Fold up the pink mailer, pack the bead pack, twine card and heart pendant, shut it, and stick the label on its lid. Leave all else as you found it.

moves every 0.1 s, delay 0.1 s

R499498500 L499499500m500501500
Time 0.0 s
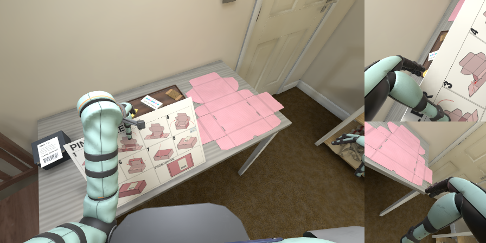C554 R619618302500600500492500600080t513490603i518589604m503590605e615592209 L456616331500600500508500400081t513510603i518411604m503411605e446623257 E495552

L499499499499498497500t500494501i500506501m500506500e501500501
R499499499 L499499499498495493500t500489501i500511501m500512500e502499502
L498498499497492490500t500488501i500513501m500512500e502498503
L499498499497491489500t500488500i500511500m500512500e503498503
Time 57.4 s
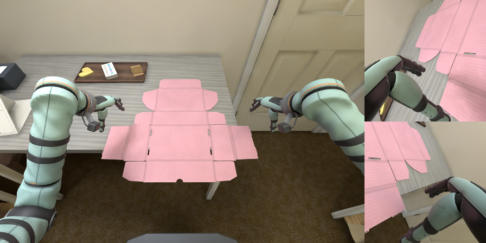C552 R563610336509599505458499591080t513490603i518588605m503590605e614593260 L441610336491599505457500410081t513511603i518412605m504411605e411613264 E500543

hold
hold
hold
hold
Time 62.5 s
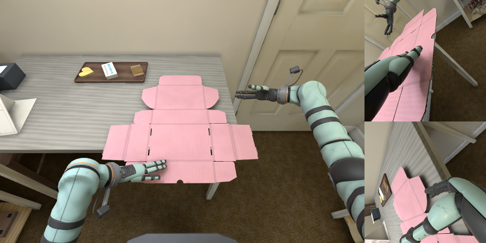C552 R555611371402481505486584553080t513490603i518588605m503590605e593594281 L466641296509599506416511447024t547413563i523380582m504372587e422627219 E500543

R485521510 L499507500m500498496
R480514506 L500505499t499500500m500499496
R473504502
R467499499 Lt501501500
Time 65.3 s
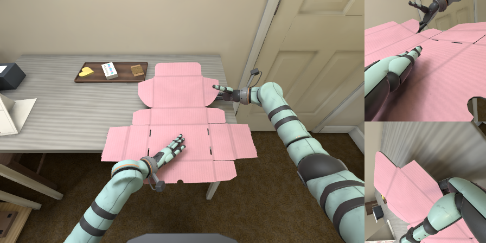C552 R526612373402480503483588545080t513489603i518592603m503591605e580597286 L494643313553584505474522406027t547413562i523379581m510366578e423627230 E500543

R506466491489494498500i500498501 Lm490507508
R505466487487493498500i500498501 Lm490508509
R504467483487493498500i500498501m500496501 Lm489509509
R503471478488494498500m500494501 Lm488509509
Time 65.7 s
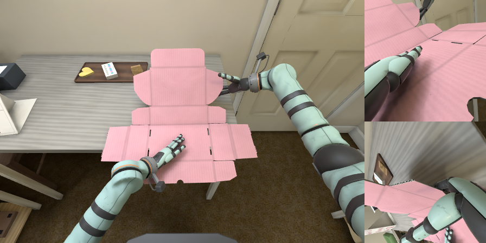C552 R528599369402482499483594528080t513489603i518591604m504594604e586591288 L494643313553584505474522406027t547413562i523379581m510366579e423627230 E500543

R502476473490496499500m500493501 Lm487509509
R501482468493498500500m499493501 Lm488509509
R500488464496499501500m499493501 Lm488511510
R499493463498499501500 Lm487512511
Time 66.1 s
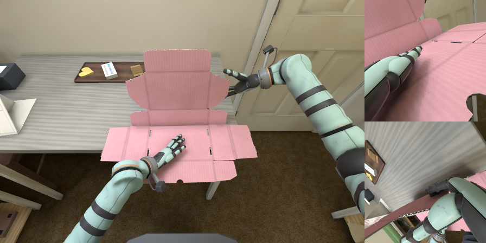C552 R529590356401484498483597515080t513489603i518589604m504591605e595588284 L494643313553585504473522406027t547413562i522379581m507367578e423627230 E500543

R498499464500499500500 Lm487512512
R497506465503499500500e512515475 Lm487513513
R496512467505498500500m498498501e507519474 Lm487513514
R494516473507498499500m498500501 Lm487514514
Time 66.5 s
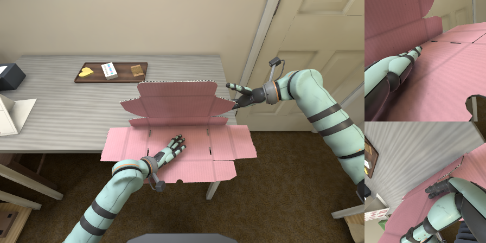C552 R528593339401484496483597519080t513490603i518589604m504585606e604596270 L494643313553585504473522406027t547413562i522379581m505367579e423627231 E500543

R492517480509498498500m498502500 Lm487514515
R491518486510498496500m499503500 Lm487515515
R491519489510498495500m499504499 Lm487515516
R492516492508498496500m499505499
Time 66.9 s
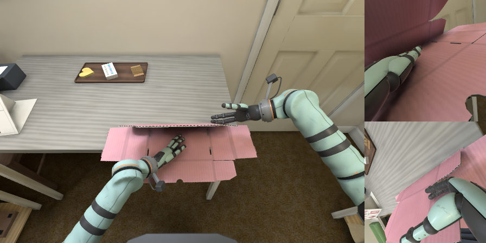C552 R526600333401489493487594531080t513490603i518589604m503585606e604601264 L494643313553585505473522406027t547413562i522379581m504367580e423627231 E500543

R494512495505498497500m499505499 Lm487516516
R495511496504499498500m499505499 Lm487517516
R495510496503499498500 Lm487518517
R496507497m499504499 Lm487519517
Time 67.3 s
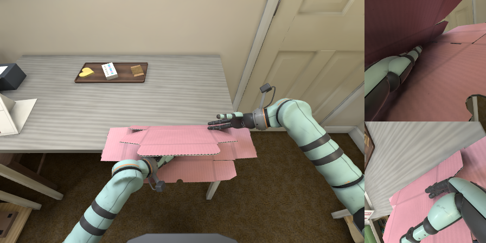C552 R523607330401494490490592539080t513490603i518589604m504588606e603604261 L494643313553585505473523406027t547413562i522379581m504367581e423627231 E500543

R497503499500500500500m499505498 Lm487520518
R498501499m498507498 Lm487520518
Lm487521518
Rm497508498 Lm487522519
Rm496509498
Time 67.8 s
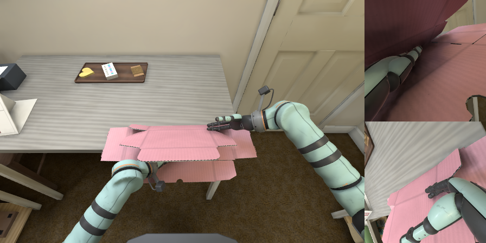C552 R523608330401495489491591541080t513490603i518589604m505586606e602605261 L494643313553584506473523406026t547413562i522379581m504368582e423627231 E500543

R498501500499500500500 Lm487523519
Rm496510498 Lm487524520
Rm496510497 Lm487525520
Rm496510497
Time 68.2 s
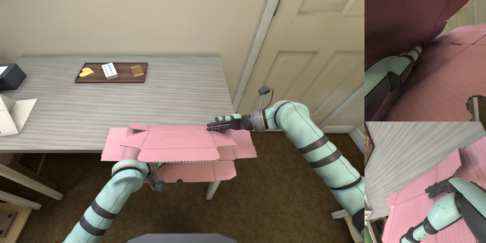C552 R523608330401495489491591541080t513490603i518589604m504587606e602605261 L494643314553584506473523407026t547413562i522379581m504369583e423628231 E500543

Rm496510497 Lm488526520
Rm496511497
Lm488526520
Rm495511497
hold
R502494502496500502500m495511496 Lm488526520
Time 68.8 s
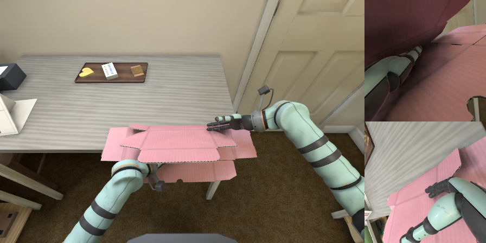C552 R523608330401495489491591541080t513490603i518589604m504589606e602605261 L494642314553584506473524407026t547413562i522379581m504369584e423628231 E500543

R508482506491501504500e504491508 Lm488527520
R511472512487502506500m496507497
R512466517485503506500m498502499
R510468525486502505500m499498501 Lm488528520
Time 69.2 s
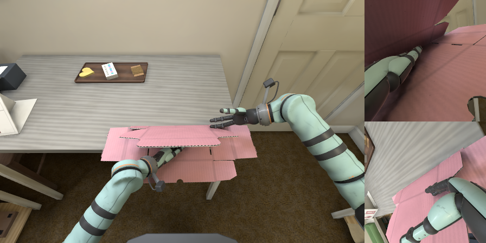C552 R526599334401487493486595528080t513490603i518589604m500599602e605598266 L494642314553584506473524407025t547413562i522379581m504370584e423627231 E500543

R507475534490501503500m500496501
R504484540493501501500m501495502 Lm488529520
R502493542496501500500m501495502
R504502542m503495502e475489530 L499505498
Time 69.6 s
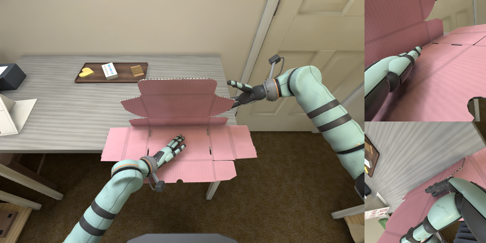C552 R530590347402483496482597514080t513489603i518589604m500595603e602591277 L494642314553584506473524407025t547413562i522379581m504370585e423627230 E500543

R508509540m503496501e473490527 L499500499
R521511531 L499494500
R538510517 L499489499m490527517
R543507506 L499484498497498502500
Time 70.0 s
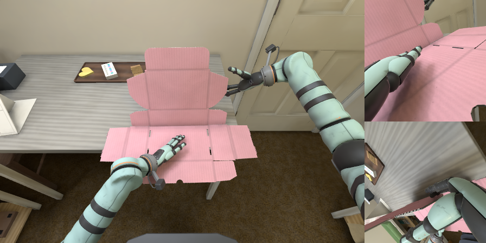C552 R535593364402482496482597513080t513490603i518589604m503590605e593585288 L494639313553585505473523406022t547413562i522379581m500377591e423627231 E500543

R538505502 L498477497500497504500m493520511
R525503498506498497500 L494472496505494508500m498507504e504500505
R511500494515493494500 L491468495512489512500m502487493e502500502
R504498491523489492500 L490471492515486515500m508480489e503500499
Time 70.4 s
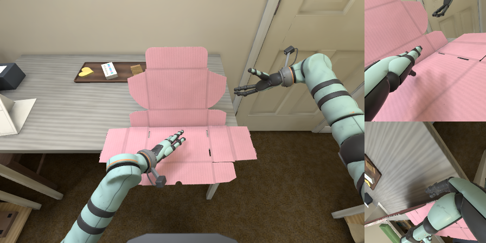C552 R552596365401486492484597520080t513490603i518589604m503590605e595581288 L492628313544589514478526406012t547413562i522379581m492397604e425628232 E500543

R503498488529486490500 L491476489516485515500m510479486e507501495
R503498487532485488500 L495486483514485515500m507487489e508502489
R503498487533485488500 L499498475511484514500m505492492e512502480
R503498486533485489500 L502505473509485512500e514502475
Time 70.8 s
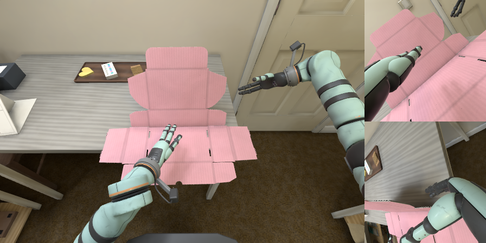C552 R554597360405510470491581558080t513490603i518589604m503590605e599584284 L489620308517589541492543410023t547413562i522379581m501374589e429628227 E500543

R502498485533484489500 L503508476506488509500e513501477
R502497486532484488500 L502507484504492506500
R502497486532484488500 L500503493
R501499485532483489500e500517487
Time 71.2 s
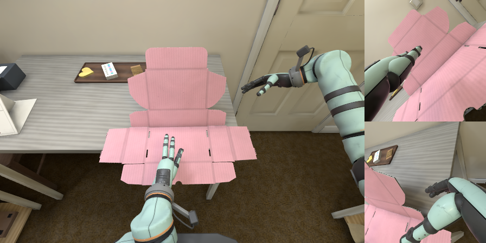C552 R556597354419545463484544588080t513490603i518589604m503590605e602590278 L489623300500586551501551414025t546413562i522379581m503371586e432629220 E500543

R499499484531482489500e498518488
R497500484528479488500e497513491 L500499499
R494502483526476487500
R491504483522473486500 L499499499
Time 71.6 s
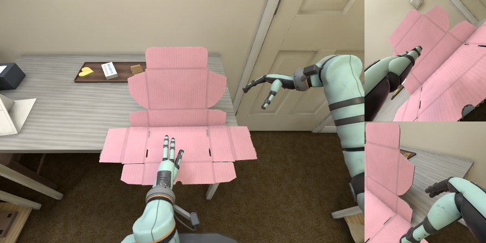C552 R557598348437571469465510593080t513490603i518589604m503590605e601595274 L489623300500586550501550414025t546413562i522379581m503371586e433629220 E500543

R488505484518471485500
R485506484516470484500
R484507483515470483500e493498508
R484507482514470483500e492499508
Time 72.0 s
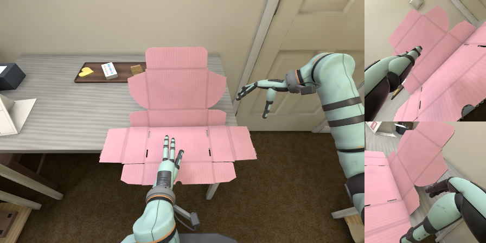C552 R553602341469591474429496570080t513490603i518589604m503590605e600595274 L489623300500586550501550414025t546413562i522379581m503371586e433629220 E500543

R484508482514469482500e493499508
R481510484513470483500e490500509
R475511487511473484500e485501510
R465513492507479487500e477502513
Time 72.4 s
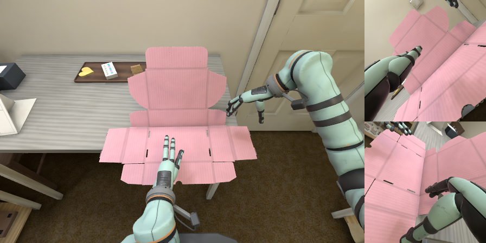C552 R547607334504599489405507530080t513490603i518589604m503590605e596595278 L489623300500586550501550414025t546413562i522379581m503371586e433629220 E500543

R456517498503486490500e468504517
R451518502500491492500e462504518
R450518503499492492500e458503517
R456516502500494493500
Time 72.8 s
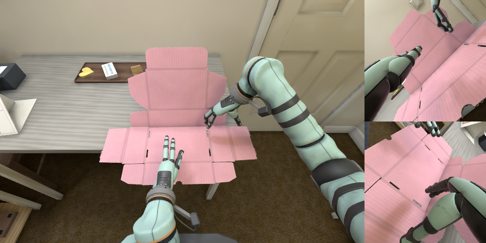C552 R529615334523597498403523507080t513490603i518589604m503590605e583597285 L489623300500586550501550414025t546413562i522379581m503371586e433629220 E500543

R465512501500495495500
R478506501500497498500
R492501500
hold
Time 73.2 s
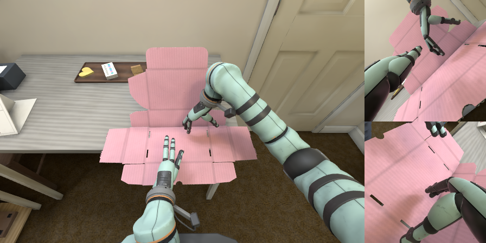C552 R515621335531595500405531499080t513490603i518589604m503590605e570597289 L489623300500586550501550414025t546413562i522379581m503371586e433629220 E500543

R501499499501500500500
hold
hold
Lt504502501i500502502
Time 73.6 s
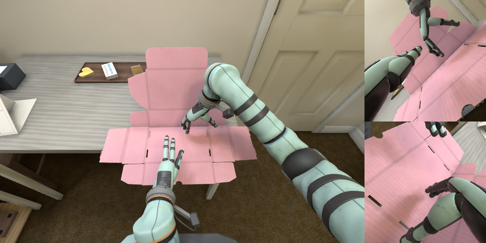C552 R514621335531595500405531499080t513490603i518589604m503590605e570597289 L489623300500586550501550414025t546413562i522379581m503371586e433629220 E500543

Lt517518511i499509510m500506506
Lt517543527i497519517m500516513
Lt497566538i496525519m500530517
Lt460577532m500530513
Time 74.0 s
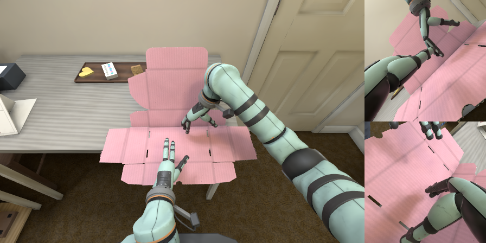C552 R514621335531595500405531499080t513490603i518589604m503590605e570597289 L489623300500586550501550414045t564449587i519396597m503388599e433629220 E500543

Lt455558517i498514507
Lt463535503m500511502
Lt482516497
hold
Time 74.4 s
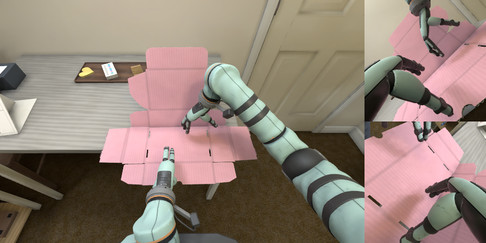C552 R514621335531595500405531499080t513490603i518589604m503590605e570597289 L489623300500586550501550414081t519505605i518410604m503409605e433629220 E500543

L506502499t496503499
L514506498500499500500
L516508500500498500500t499501500
L513508505
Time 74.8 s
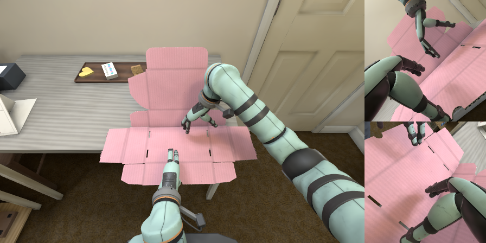C552 R514621335531595500405531499080t513490603i518589604m503590605e570597289 L493626300499586550502550414081t513510603i518410604m503410605e435629220 E500543

L507506508
L502503510
L500500510
L499499509
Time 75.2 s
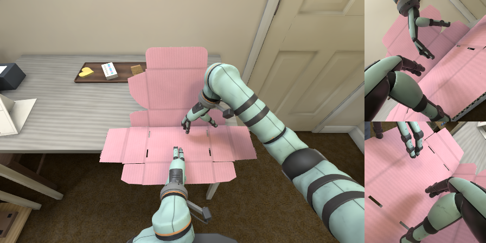C552 R514621335531595500405531499080t513490603i518589604m503590605e570597289 L496628304499587550502550413081t513511603i518410604m503410605e438629222 E500543

L499499507e499500510
L499498505t500499500
L498498497
L497497487
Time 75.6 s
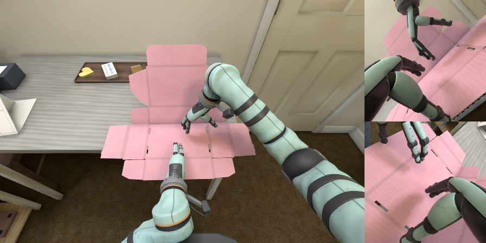C552 R514621335531595500405531499080t513490603i518589604m503590605e570597289 L495628306499587550502550413081t513510603i518410604m503410605e438629225 E500543

L497497486
hold
hold
hold
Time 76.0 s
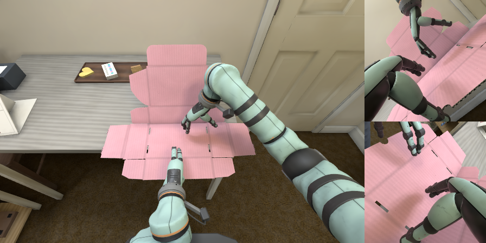C552 R514621335531595500405531499080t513490603i518589604m503590605e570597289 L495628303499586550502550414081t513510603i518410604m503410605e437629222 E500543

hold
hold
hold
hold
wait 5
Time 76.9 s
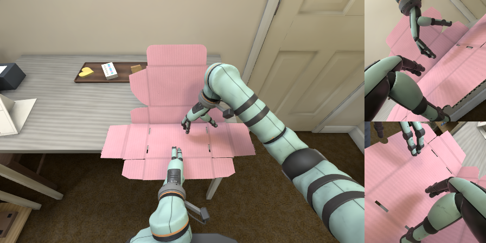C552 R514621335531595500405531499080t513490603i518589604m503590605e570597289 L495628303499587550502550414081t513510603i518410604m503410605e437629222 E500543

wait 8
Le498500504
Le487500523
Le476497545
Le474492555
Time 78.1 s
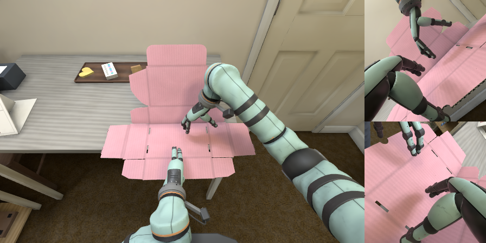C552 R514621335531595500405531499080t513490603i518589604m503590605e570597289 L495628303499586550502550414081t513510603i518410604m503410605e435629227 E500543

Le478487556
Le483484554
Le488481551
Lt500493501i500505501m500502500e492479547
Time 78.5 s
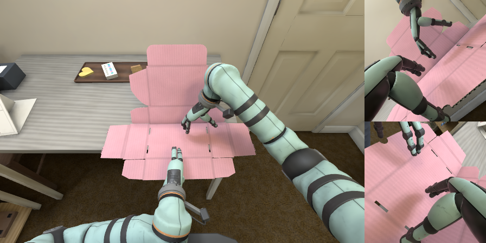C552 R514621335531595500405531499080t513490603i518589604m503590605e570597289 L495628303499586551502551414081t513510603i518410604m503410605e425624250 E500543

L497498497t500487501i500511501m500508500e494485528
L494498495t500484501i500514501m500512500e495495508
L494497493t500486500i500512500m500512500e495499499
R499499499 L494497493t500493500i500511500m500512500
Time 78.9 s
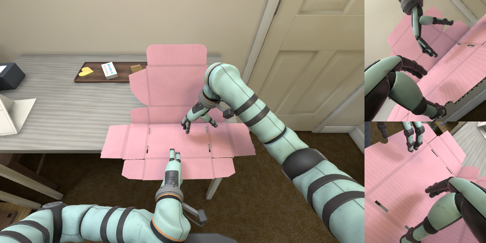C552 R514621335531595500405531499080t513490603i518589604m503590605e570597289 L493627301499586550502550414059t513495604i517425605m504422605e421618262 E500543

R498505502 L494498494t500494500i500505500m500511500
R496512505500499500500 L493499495i500504500m500505500
R496514505500498500500 L494498495i500501500m500500499
R497513503 L495499495t500492500i500505500m500501500
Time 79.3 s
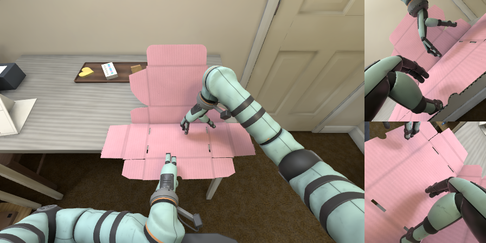C552 R513625336531595500405531498080t513490603i518589604m503590605e568598289 L490627299499586550502550414046t513489604i517431605m504431605e419618260 E500543

R498510501 L496501495t500498500i500501500
R499508500e494506496 L497502496t500501500m500503500
R501506499 L498504497
L498506499m500501500
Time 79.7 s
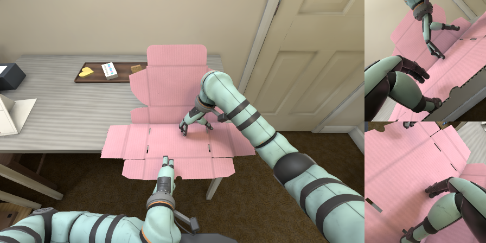C552 R512629338530595501405530497080t513490603i518589604m503588605e566600288 L488628298499586550502550414042t513487604i517433605m504432605e417618259 E500543

Rm500503501 L499507500
L500507500t500501500
L501507500
Rm500504501 L500507501
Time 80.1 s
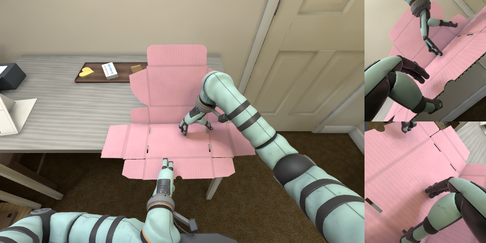C552 R512629338529596501404529497080t513490603i518589604m504588605e566601287 L488632298499586550502550414043t513489604i517433605m504432605e415618259 E500543

L500504506e499496507
Rm500505501 L500499513e499494512
L500495515e499494511
Rm500506501 L500492514499500500500e500494510
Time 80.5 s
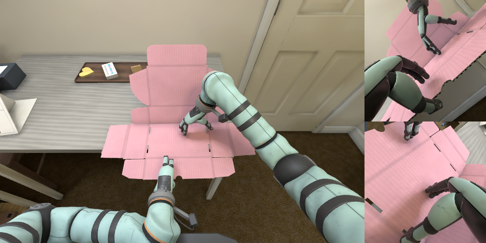C552 R512629338529596501404529497080t513490603i518589604m504588605e566601287 L488633302499586550502550414044t513489604i517433605m504432605e415617262 E500543

L500487512497500500500e501495508
L499481512493500500500t500496500e503498506
R501505499m500506500 L500478514488500500500t501492501e508500505
L500478516484500499500t502490501e514502504
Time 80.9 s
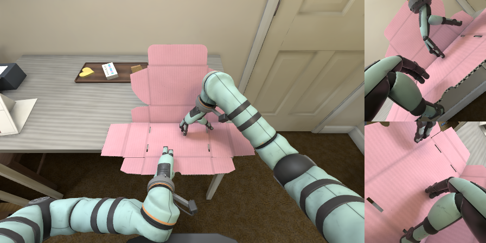C552 R512629338529596502404529498080t513490603i518589604m502588606e566601288 L488628307499590543502543410052t511497604i517432605m504433605e415615265 E500543

Rm502507500 L500482517482500499500t503488501e518504504
L500487518481499500500t503486500e522505504
L500491518481499500500t503487500
Rm503508499 L500494518482500499500t503487500
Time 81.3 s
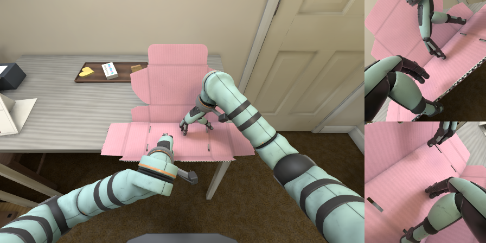C552 R512629338529596502404529498080t513490603i518589604m502589606e566601288 L488622313500599516503516401047t511492605i517432605m504433605e423616267 E500543

L500496519482500499500e524498510
L500498520482500500500t503491499e519491517
Rm503508499 L500499522486500500500e507485523
L499499524491499500500e499483523
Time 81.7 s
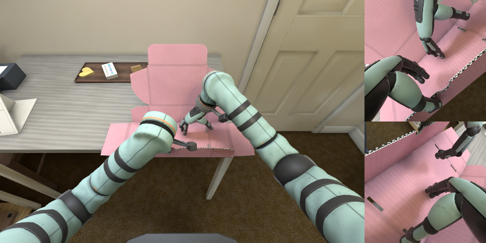C552 R512629338529596502404529498080t513490603i518589604m503589606e565601287 L488621320501599488502488401042t512487605i517432605m504433605e433616270 E500543

Rm503508499 L498502524497499500500e496486517
L499504523502500500500t502494499
Rm503508499 L499505518505500500500
L499505513506500500500t501494499
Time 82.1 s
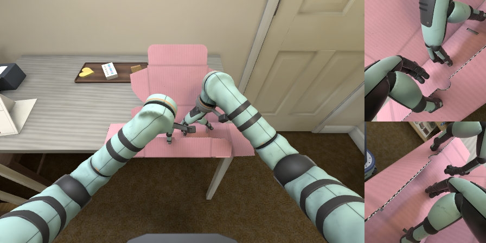C552 R512629338529596502404529498080t513490603i518589604m503589605e566601287 L487623331500599486503486401043t514488604i517432605m504433605e430609278 E500543

L499506510506500500500
L499506509507500500500t500494500e495502498
Rm504508499 L499505506t500491500e497503496
L499505503502500500500t500487500e498502498
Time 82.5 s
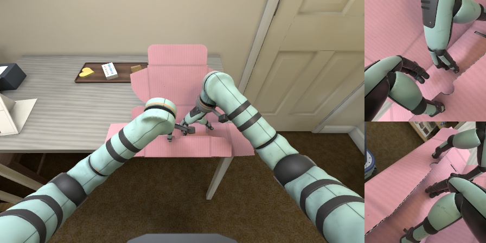C552 R512629338529596502404529498080t513490603i518589604m502590605e566601288 L487625334500600494502494400050t514495604i517432605m504433605e429609279 E500543

Lt500485500
Lt500483499
Rm505508499 Lt500482499
Lt500481499
Lt500480499
Rm506507499 Lt500479498
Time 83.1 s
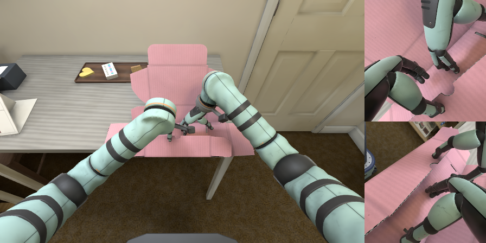C552 R512629339529596502404529499080t513490603i518589604m503590605e565601288 L487625335500600494502494400050t513495604i517432605m504433605e429609279 E500543

Lt500478498
Lt500477498
L498504502t500477498
Lt500476498
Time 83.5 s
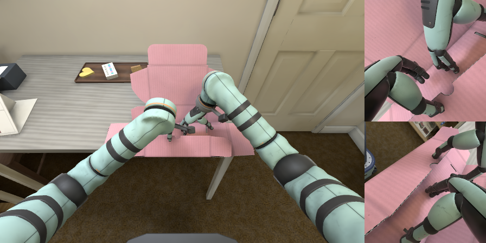C552 R512629339529596502404529499080t513490603i518589604m504590605e565601288 L487625335500600494502494400049t513494604i517432605m504433605e429609279 E500543

L498504502501500500500t500475497
L497499496496500500500t500475497
L496493489491501500500t501474497
Rm504506499 L497491484490502500500t500478496
